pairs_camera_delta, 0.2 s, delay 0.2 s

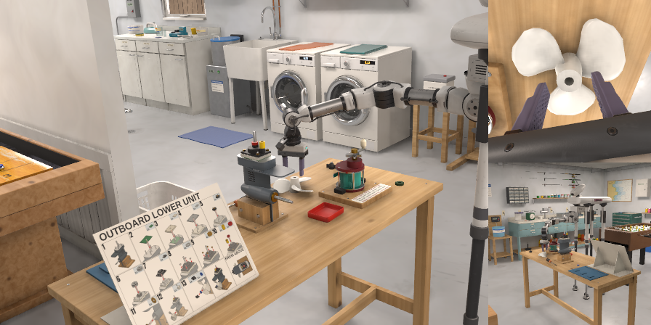R 197 38 2190, 7 94 33, -90 -9 43, 54. Base. Camera 858, -7 -94 -33

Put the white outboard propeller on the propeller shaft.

position x=+3 y=+17 z=+8 | base forward=+0 left=+0 turn_left=+0.0
